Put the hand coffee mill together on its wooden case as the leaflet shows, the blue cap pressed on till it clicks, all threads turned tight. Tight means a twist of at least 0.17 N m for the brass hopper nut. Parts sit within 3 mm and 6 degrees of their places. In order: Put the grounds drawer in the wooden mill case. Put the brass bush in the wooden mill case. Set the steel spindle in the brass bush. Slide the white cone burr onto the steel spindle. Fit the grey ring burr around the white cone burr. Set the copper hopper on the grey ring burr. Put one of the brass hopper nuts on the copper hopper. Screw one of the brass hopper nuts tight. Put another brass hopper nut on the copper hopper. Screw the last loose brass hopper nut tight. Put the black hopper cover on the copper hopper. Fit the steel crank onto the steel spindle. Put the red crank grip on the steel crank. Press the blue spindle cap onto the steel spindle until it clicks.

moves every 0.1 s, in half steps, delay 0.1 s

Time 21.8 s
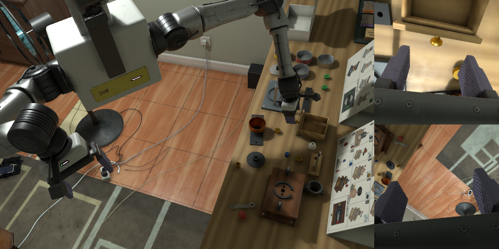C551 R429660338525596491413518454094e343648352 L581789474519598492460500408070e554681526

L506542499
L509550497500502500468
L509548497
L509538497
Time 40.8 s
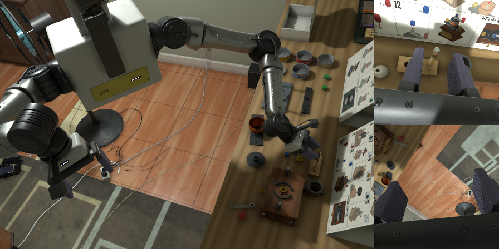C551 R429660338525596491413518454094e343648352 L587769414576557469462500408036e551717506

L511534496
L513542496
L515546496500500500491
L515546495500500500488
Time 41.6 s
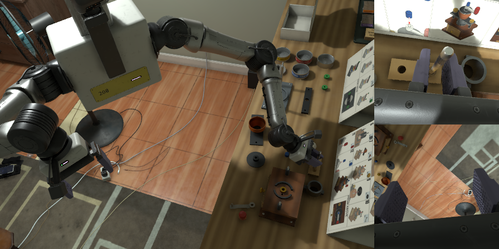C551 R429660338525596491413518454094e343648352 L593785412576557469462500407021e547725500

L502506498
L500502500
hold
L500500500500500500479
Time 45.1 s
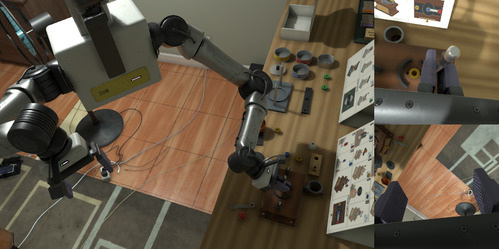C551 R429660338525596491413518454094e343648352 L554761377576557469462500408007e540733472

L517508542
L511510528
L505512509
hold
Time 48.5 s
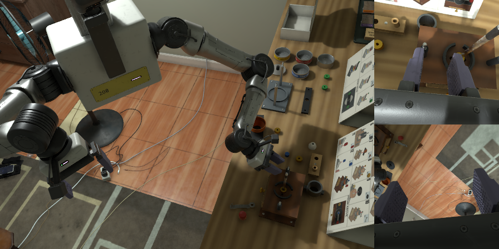C551 R429660338525596492413519454094e343648352 L555769405576557469462500407045e545728499

L555532593
L565536584
L572538577
L577542568502500502500
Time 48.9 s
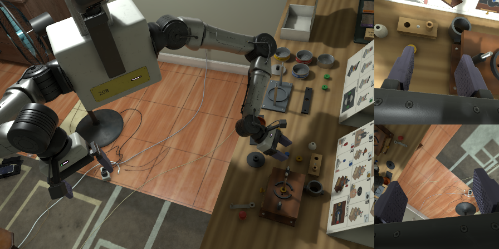C551 R429660338525596491413519454094e343648352 L569777426576557469463500407059e549717513

L580546563
L582546555
L579544550
L568536542
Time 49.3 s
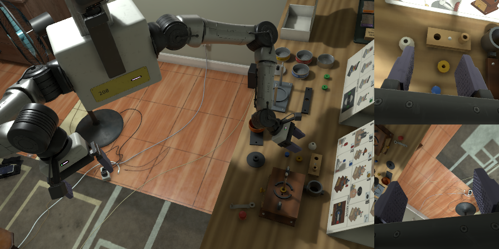C551 R429660338525596491413519454094e343648352 L584786436576557469462500407059e550712518

L553530534
L537520523
L522512512
L509506506
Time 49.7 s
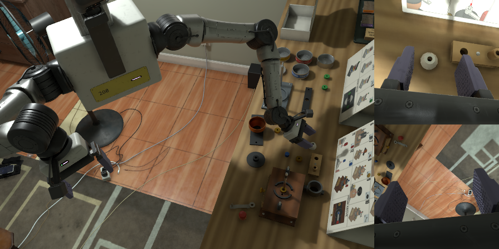C551 R429660338525596491413518454094e343648352 L594791443576557469462500407059e550712519

hold
hold
L500500500
L502502500500500500493
L506510499
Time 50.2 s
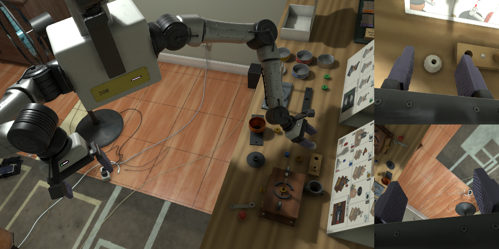C551 R429660338525596491413518454094e343648352 L595792443576557469462500407059e550712519

L511522496500500500485
L514530492
L516534493
L513526494
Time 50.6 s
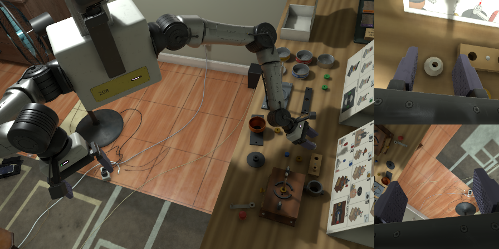C551 R429660338525596491413518454094e343648352 L597796442576557469462500407044e548717516

L509518497
hold
hold
hold
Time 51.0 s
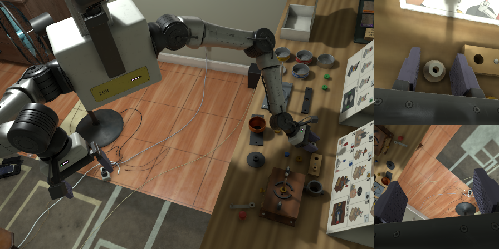C551 R429660338525596491413518454094e343648352 L598800442576557469462500407044e547719515

L500500500500500500460
L500500500500500500460
L500500500500500500460
hold
L500500500500500500460
L500500500500500500467
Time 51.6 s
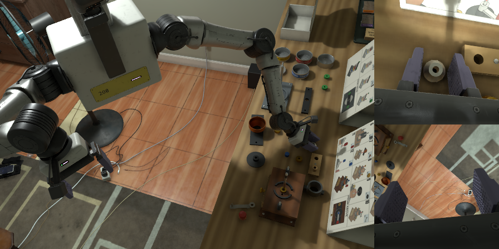C551 R429660338525596491413518454094e343648352 L599800442576557469462500407031e547719515

hold
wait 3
L500488500
L496472497
L485452481500504500500
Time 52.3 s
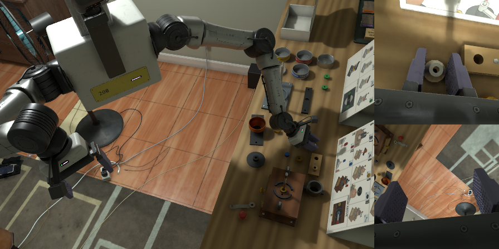C551 R429660338525596491413518454094e343648352 L598798442576557469462500407030e548717516

L468438462500508500500
L454430447500510500500
L447428440500510500500
L446428438500512500500
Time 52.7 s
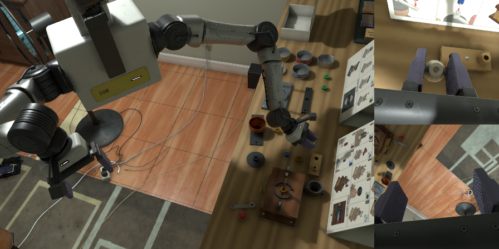C551 R429660338525596491413518454094e343648352 L591785434574558465458500409030e551711516

L446428438500514500500
L446432438498516500500
L444432435498516500500
L442434435500514500500
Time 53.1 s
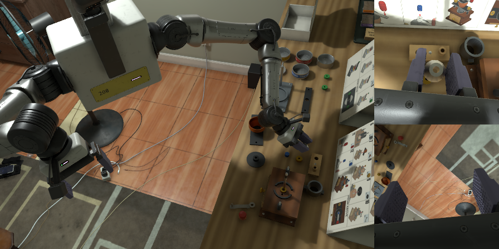C551 R429660338525596491413518454094e343648352 L580771421570557458449500414030e552709513

L441436433500514500500
L441440431500516500500
L439440431500516500500
L441442433500512500500
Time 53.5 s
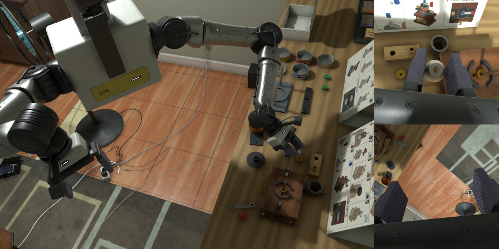C551 R429660338525596491413518454094e343648352 L568757407565558451440500420030e553712506

L444448435500510500500
L452458447500508500500
L461466459498508500500
L475476471
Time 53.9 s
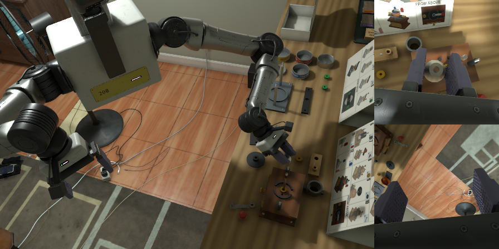C551 R429660338525596491413518454094e343648352 L557747395562558446434500425030e552716497

L485486481500502500500
hold
L498498498
hold
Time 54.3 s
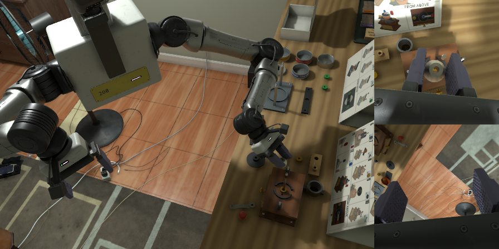C551 R429660338525596491413518454094e343648352 L554745391561557445433500426030e552717494

hold
L504502489
L508502475
L513506462500500502500
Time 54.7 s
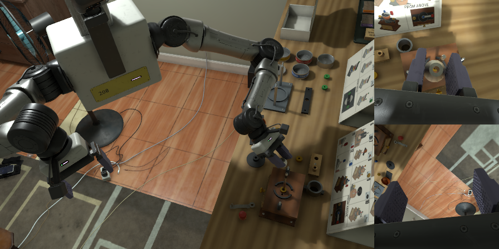C551 R429660338525596491413518454094e343648352 L554745390561557445433500426030e552718492

L515508460
L511510473
L504512490
hold
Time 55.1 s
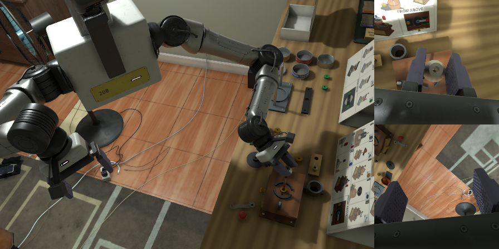C551 R429660338525596491413518454094e343648352 L557747383560558445433500426030e550720487

hold
hold
hold
L500504500
L500508500
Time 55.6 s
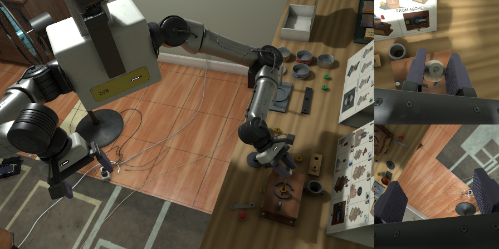C551 R429660338525596491413518454094e343648352 L557747383560558445433500426030e550720488

L500514500
L500522500
L500538500
L500552500
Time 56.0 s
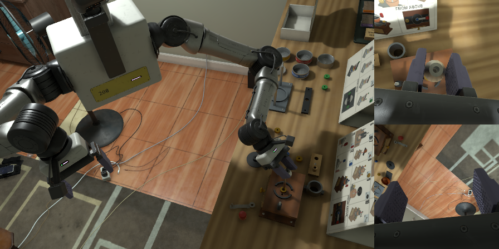C551 R429660338525596491413518454094e343648352 L557751383560558445433500426030e549722488

L498560500
L498562502
L500560500
L500560500
